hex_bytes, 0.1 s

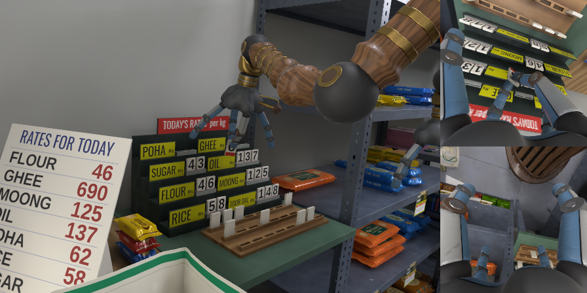R 604 256 927, 0 100 0, -98 0 -19, 195, tips 0 -110 179, 109 0 179, 0 109 179, -109 0 179. L 53 199 1056, -15 97 18, 22 21 -95, 3, tips 0 11 180, 126 0 172, 0 -12 180, -126 0 171. Base. Camera 436, 1 20 98, 100 -7 0

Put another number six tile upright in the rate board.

80080080080080080000080080080080080080080080080080080080071F76D81082C7F4647FFF800800800800800800800800800800800800800800800
